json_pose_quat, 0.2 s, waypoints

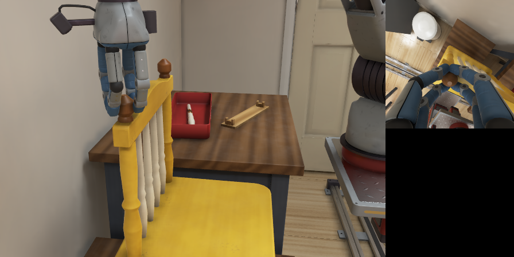R 805 365 1009, 0 0 -100, 52 -86 0, 0, tips 19 -7 146, 18 6 145, -18 8 146, -18 -6 145. Base. Camera 619 913 1191, 14 -92 -36, -99 -15 0
{"arm": {"position": [0.805, 0.365, 1.009], "rotation": [0.002, -0.963, -0.269, 0.001], "gripper": 0.000, "thumb": [0.019, -0.007, 0.146], "index": [0.018, 0.006, 0.145], "middle": [-0.018, 0.008, 0.146], "ring": [-0.018, -0.006, 0.145]}, "base": [0.000, 0.000, 0.000]}

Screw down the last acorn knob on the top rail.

{"arm": {"position": [0.805, 0.364, 1.011], "rotation": [0.002, -0.964, -0.268, 0.000], "thumb": [0.018, 0.000, 0.143], "index": [0.018, -0.002, 0.141], "middle": [-0.018, -0.003, 0.141], "ring": [-0.018, 0.004, 0.140]}, "base": [0.000, 0.001, 0.000]}
